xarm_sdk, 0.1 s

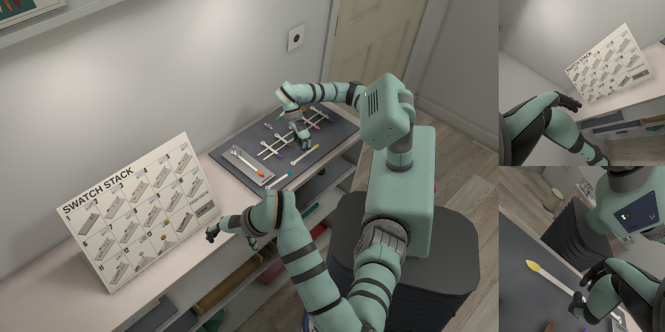R 373 -249 53, 5 5 -100, -74 67 0, 5, tips 15 27 91, 15 52 92, 6 36 62. L 420 356 329, 0 0 -100, -100 0 0, 81, tips 13 10 103, 18 -89 104, 3 -90 105. Base. Camera 235 859 1184, 19 -64 -75, -96 -29 0
right.set_servo_cartesian([372.6, -248.8, 52.8, -179.8, 3.7, -132.3])
right.set_gripper_position(51)
right.move_thumb(15.0, 26.8, 90.8)
right.move_index(15.2, 52.1, 91.8)
right.move_middle(5.6, 36.3, 61.9)
left.set_servo_cartesian([420.1, 356.0, 329.1, 179.9, -0.1, -90.0])
left.set_gripper_position(850)
left.move_thumb(12.7, 10.3, 103.3)
left.move_index(17.8, -89.0, 104.3)
left.move_middle(3.5, -89.5, 105.3)
base.move(0.0, 0.0, 0.0)

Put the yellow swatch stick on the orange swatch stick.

right.set_servo_cartesian([350.7, -263.8, 45.5, -180.1, 3.3, -121.4])
right.set_gripper_position(48)
right.move_thumb(15.1, 26.9, 90.8)
right.move_index(15.2, 51.5, 91.9)
right.move_middle(5.6, 36.4, 62.0)
left.set_servo_cartesian([420.3, 356.0, 329.1, 179.9, 0.0, -90.0])
